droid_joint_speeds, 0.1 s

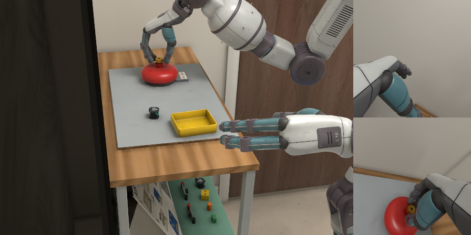R joints 23 12 18 113 -4 -93 19, 612 -469 89, 1 3 -100, 79 -62 -1, 29, tips 21 33 153, 33 82 154, 9 82 154. L joints 9 23 11 121 63 -47 40, 627 240 243, 38 -86 -33, -92 -35 -16, 119, tips 21 13 152, 30 -130 154, 6 -130 154. Torso joints 554. Base. Camera 992 884 684, -27 -82 -51, -95 31 0

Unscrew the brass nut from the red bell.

[0.41, -0.45, -0.08, -0.35, -1.58, -0.60, 1.40, 0.76, 0.000, 0.000, 0.000, 0.000, 0.000, 0.000, 0.000, 0.000, 0.000, 0.00, 0.00, 0.00, -0.01, 0.00, 0.00, 0.00, 0.00, 0.000, 0.000, 0.000, 0.000, 0.000, 0.000, 0.000, 0.000, 0.000, 0.000, 0.000, 0.000, 0.00]
